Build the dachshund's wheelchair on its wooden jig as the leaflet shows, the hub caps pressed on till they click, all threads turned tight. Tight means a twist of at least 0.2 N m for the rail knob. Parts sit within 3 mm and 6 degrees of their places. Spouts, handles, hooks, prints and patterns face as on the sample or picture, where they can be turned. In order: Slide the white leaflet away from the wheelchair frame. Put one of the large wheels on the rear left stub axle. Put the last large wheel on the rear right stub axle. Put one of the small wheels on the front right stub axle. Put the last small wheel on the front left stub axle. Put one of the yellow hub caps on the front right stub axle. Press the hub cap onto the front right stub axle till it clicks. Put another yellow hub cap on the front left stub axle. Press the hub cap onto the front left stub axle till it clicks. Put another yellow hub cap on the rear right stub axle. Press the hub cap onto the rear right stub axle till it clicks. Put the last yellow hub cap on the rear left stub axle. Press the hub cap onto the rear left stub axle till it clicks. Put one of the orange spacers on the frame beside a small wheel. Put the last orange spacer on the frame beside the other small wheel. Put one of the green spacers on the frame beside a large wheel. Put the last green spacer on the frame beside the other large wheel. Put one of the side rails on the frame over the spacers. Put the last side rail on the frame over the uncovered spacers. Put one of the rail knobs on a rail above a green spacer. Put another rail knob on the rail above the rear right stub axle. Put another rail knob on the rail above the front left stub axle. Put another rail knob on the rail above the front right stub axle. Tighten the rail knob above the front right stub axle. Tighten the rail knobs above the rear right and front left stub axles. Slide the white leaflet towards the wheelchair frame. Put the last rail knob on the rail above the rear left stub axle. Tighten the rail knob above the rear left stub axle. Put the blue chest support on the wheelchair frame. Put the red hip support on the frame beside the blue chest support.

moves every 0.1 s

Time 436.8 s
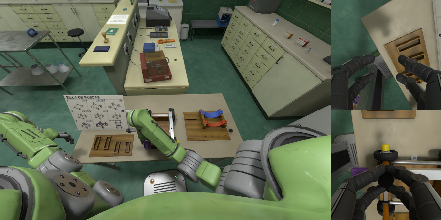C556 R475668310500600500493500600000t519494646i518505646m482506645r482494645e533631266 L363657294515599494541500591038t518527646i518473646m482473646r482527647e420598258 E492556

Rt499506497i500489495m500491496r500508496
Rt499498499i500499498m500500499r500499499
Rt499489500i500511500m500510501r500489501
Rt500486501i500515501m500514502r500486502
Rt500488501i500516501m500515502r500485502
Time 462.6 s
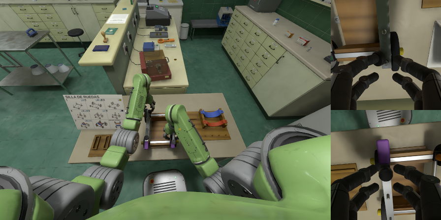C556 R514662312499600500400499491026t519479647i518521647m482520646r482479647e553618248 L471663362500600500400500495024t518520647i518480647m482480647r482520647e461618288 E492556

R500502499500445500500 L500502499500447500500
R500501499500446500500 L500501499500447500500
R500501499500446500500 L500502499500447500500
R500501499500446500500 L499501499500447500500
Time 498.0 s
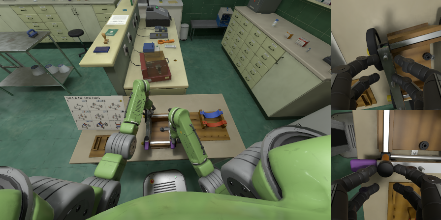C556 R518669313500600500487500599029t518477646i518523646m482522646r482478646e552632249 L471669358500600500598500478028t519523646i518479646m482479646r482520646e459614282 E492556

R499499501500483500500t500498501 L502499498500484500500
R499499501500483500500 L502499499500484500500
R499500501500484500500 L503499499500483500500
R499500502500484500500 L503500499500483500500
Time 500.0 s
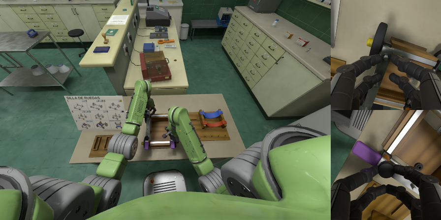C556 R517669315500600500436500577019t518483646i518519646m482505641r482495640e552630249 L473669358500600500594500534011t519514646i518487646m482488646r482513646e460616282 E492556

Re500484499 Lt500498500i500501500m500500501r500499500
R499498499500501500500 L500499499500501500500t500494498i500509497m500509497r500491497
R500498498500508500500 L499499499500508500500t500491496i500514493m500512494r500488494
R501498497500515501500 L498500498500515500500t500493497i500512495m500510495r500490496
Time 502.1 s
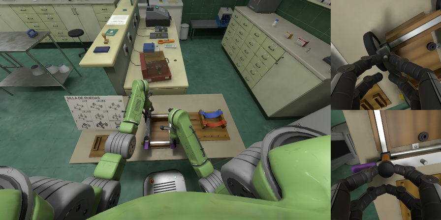C556 R518669311500600500513500599020t517483646i518519646m482505641r482496641e553634248 L469669358500600500588500453010t519513647i518487647m482487647r482513647e459613282 E492556

Rt500506499i500491498m500494498r500506498 Lt500509500i500491500m500490500r500510500
Rt500499500i500501500m500501500r500499500 Lt500512500i500487500m500487500r500513500
Rt501499500i500501500
Rt501499499i500502499m500501499r500499499
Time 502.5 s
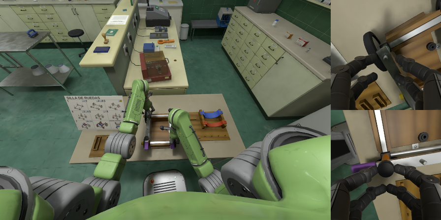C556 R518669311500600500512500599025t517480647i518521647m482507642r482494642e553634248 L469669359500600500588500453032t519524647i518476647m482476647r482524647e459613282 E492556

Rt500499499m500501499r500498499
Rt500494500i500506500m500511502r500489502
Rt501492500i500506500m500514504r500485504
Rt501495500i500504500m500514504r500486504
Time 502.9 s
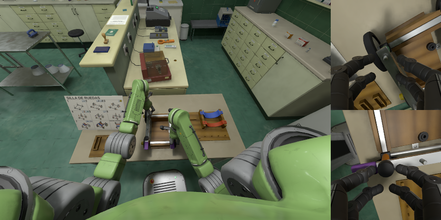C556 R518669311500600500513500599035t517475646i518526646m482515643r482485643e553634248 L469669359500600500588500453036t519526647i518474647m482474647r482526647e459613282 E492556

Rt501499500i500501500m500510503r500490503
Ri500499500
Rr500496501
Rm500502500
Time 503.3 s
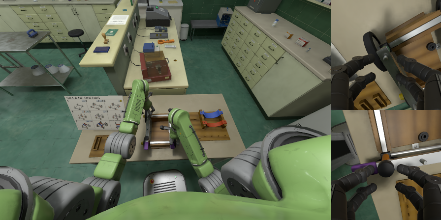C556 R518669311500600500513500599037t518474646i518526646m482525646r482475646e553634248 L469669359500600500588500453036t519526647i518474647m482474647r482526647e459613282 E492556

hold
Rm500501500
L500499499500498500500t500499500i500501500m500501500r500498500
L501499498500492500500t500494498i500508498m500508498r500492498
L502499498500486500500t500499500i500501500m500501500r500499500
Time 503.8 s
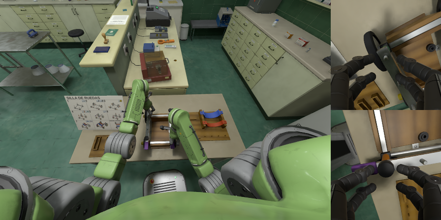C556 R518669311500600500513500599036t518474646i518526646m482526646r482474646e553634248 L470669358500600500591500457033t519524646i518475646m482476646r482524647e459613282 E492556

L502499498500483500500i500501500m500500501
L502499498500483500500i500498501m500498501r500502501
L503500498500483500500r500501500
L503500498500483500500
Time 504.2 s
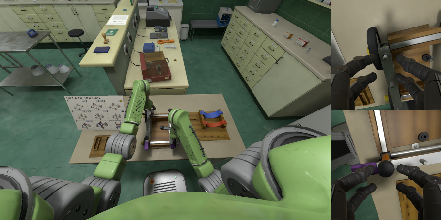C556 R518669311500600500513500599036t518474646i518526646m482526646r482474646e553634248 L471669358500600499598499482033t519524647i518476647m482476647r482524647e460614282 E492556

L502499499500483500500
L502499499500483500500
L503499499500484500500
L503499499500484500500
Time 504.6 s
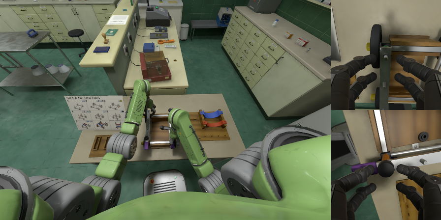C556 R518669311500600500513500599036t518474646i518526646m482526646r482474646e553634248 L472669358500600500600500508033t519524647i518476647m482476647r482524647e460615282 E492556

L502499499500483500500
L502499499500483500500
L502499499501484500500
L502500500501486500500
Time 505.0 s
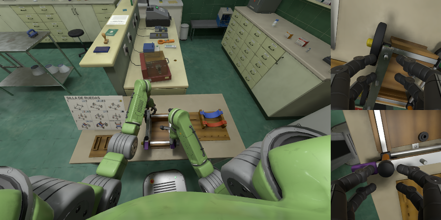C556 R518669311500600500513500599036t518474646i518526646m482526646r482474646e553634248 L473669358501600500594499533033t519524647i518476647m482476647r482524647e460616282 E492556

L501500499500492500500
L501499499
hold
L500500499500500500500t500496500i500504500m500505500r500496500
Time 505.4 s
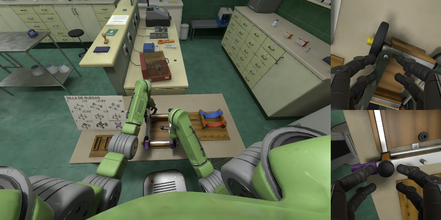C556 R518669311500600500513500599036t518474646i518526646m482526646r482474646e553634248 L473669358501600500592499539033t519524647i518476647m482476647r482524647e461616283 E492556

Lt500490500i500510500m500510500r500491500
Lt500497499i500503499m500504499r500497499
Lt500488496i500518494m500518494r500482494
Lt500497500i500503500m500503500r500497500
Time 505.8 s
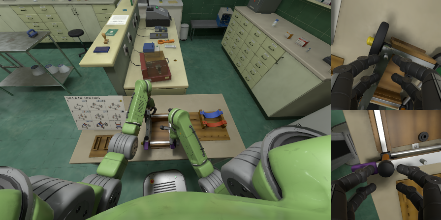C556 R518669311500600500513500599036t518474646i518526646m482526646r482474646e553634248 L473669358501600500592500540017t519517645i518484645m482485645r482516645e461616283 E492556

Li500502501m500502501r500498501
Lt500502501i500498501m500498501r500502501
Lt500486494i500520491m500520490r500480491
Lt500500501i500499501m500499501r500502501
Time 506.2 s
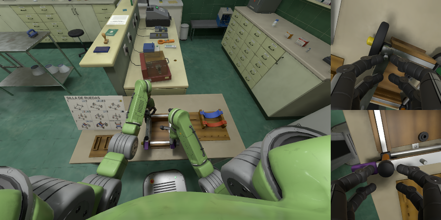C556 R518669311500600500513500599036t518474646i518526646m482526646r482474646e553634248 L473669358500600500592500540005t519511645i518490644m482492644r482509644e461616283 E492556

Lt500499500i500503499m500502500r500499500
L500499499t500492496i500513494m500511495r500490495
Lt500486493i500521489m500519489r500481490
L500499499500502500500t500491496i500515493m500513494r500487494
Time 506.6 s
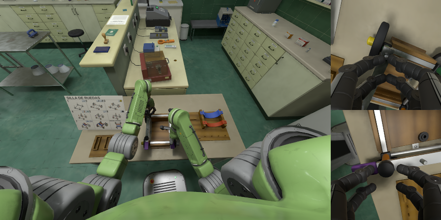C556 R518669311500600500513500599036t518474646i518526646m482526646r482474646e553634248 L473669358501600500592500540002t519509644i518492644m482495643r482507643e461616283 E492556

L499499499500509500500i500513495m500511496r500489496
L498499499500516500500t500493497i500512495m500509496r500491496
L497500498500518500500t500494498i500510496m500508497r500492497
L497500498500518500500t500497499i500508497m500505498r500495498
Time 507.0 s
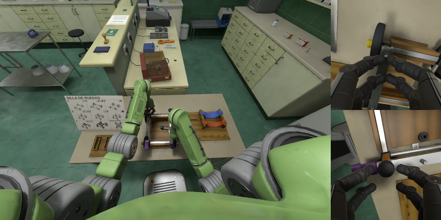C556 R518669311500600500513500599036t518474646i518526646m482526646r482474646e553634248 L472669358500600500598500521000t519508644i518492644m482495644r482507644e460616283 E492556

L497501499500519500500t500500501i500503499m500501500r500499500
L497502499500519500500t500502501i500501500m500499500r500500501
L497502498500518500500t500502501i500499501m500498500r500501501
L498502498499518500500t500502501i500498501m500498501r500502501
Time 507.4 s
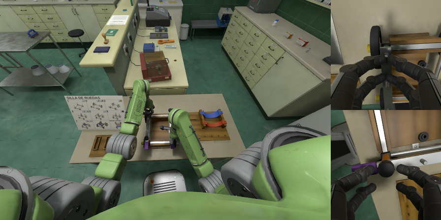C556 R518669311500600500513500599036t518474646i518526646m482526646r482474646e553634248 L471669358500600501600500493001t519510645i518492644m482493645r482508645e460615282 E492556

L498502499499519500500t500502501i500497502m500498501r500503501
L497502499500519500500m500498501
L497500500500518500500i500499500
L498499500500516500500t500501500i500498500m500495501r500502501
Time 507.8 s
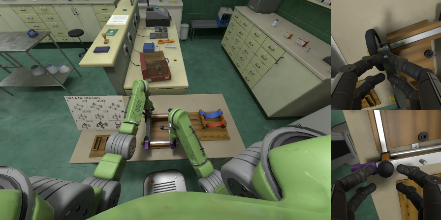C556 R518669311500600500513500599036t518474646i518526646m482526646r482474646e553634248 L470669358500600500594500465007t519511646i518489646m482491645r482511646e459613282 E492556

L499499499500509500500m500496501r500502501
Li500499501
hold
hold
Lt500506501i500495500m500494500r500506500
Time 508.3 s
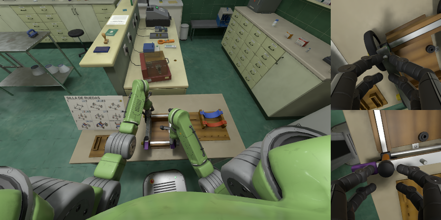C556 R518669311500600500513500599036t518474646i518526646m482526646r482474646e553634248 L470669358500600500591500458009t519512646i518487647m482488646r482512647e459613282 E492556

Lt500512501i500489500m500488500r500512500
Lt500513500i500487500m500487500r500513500
hold
hold
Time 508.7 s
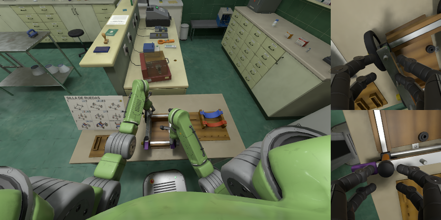C556 R518669311500600500513500599036t518474646i518526646m482526646r482474646e553634248 L470669358500600500591500458035t519526646i518475647m482475646r482525647e459613282 E492556

hold
hold
hold
R500490499t500504500i500496500m500496500r500505500 L500490499t500496500i500506500m500505500r500495500
R500482501 L499482497
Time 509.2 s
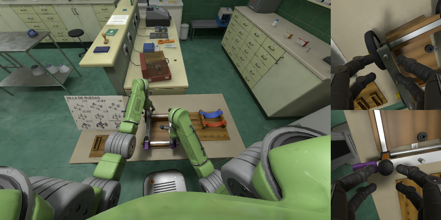C556 R518666311500600500513500599033t518476646i518524646m482524646r482476646e553633248 L470666358500600500591500458032t519524646i518476647m482476646r482524647e459612282 E492556

R499483511500499500500t500504500i500496500m500496500 L494484489501499500500t500496500r500495500
R498488524499498501500t500503499i500496499m500495499r500505499 L490490479502496499500t500497499i500506498m500505498r500494498
R497489538499497502500t500514495i500481493m500480493r500520493 L488491466503491498500t500487496i500519493m500518494r500481493
R498490547499496502500t500502499i500496499m500496499r500504499 L488491456503487497500t500498500i500504499m500503500r500497499
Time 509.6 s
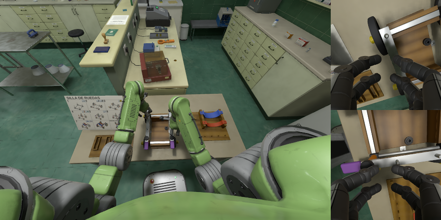C556 R517661324498600498509502600012t518485644i518513643m482512643r482488643e548626257 L466661347502600504594499467011t519515644i518489643m482487643r482512643e457614272 E492556

R499490551500495501500t500510497i500485495m500485495r500515495 L494493450501485498500t500492498i500511497m500511497r500489497
R499492552501494501500t500494503i500509504m500510504r500490504 L503495449500485499500t500506503i500490504m500491504r500510504
R498497552502494500500 L510498449498485500500
R495501552502495499500 L514501451496485501500m500491503
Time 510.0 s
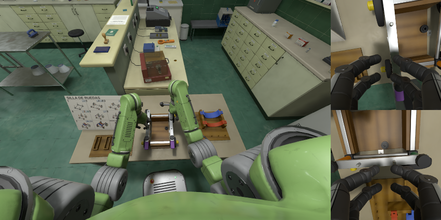C556 R516659347498600497501503600020t518481646i518518646m482518646r482483646e542622278 L468660326503600505599498489021t519519647i518483646m482482647r482518646e455617251 E492556

R491504548503495499500t500497501 L516504455495486502500
R489506541503496499500r500498500 L515507461495489502500i500498500
R490508528503498499500 L511507473497493501500
R493507515 L507506483
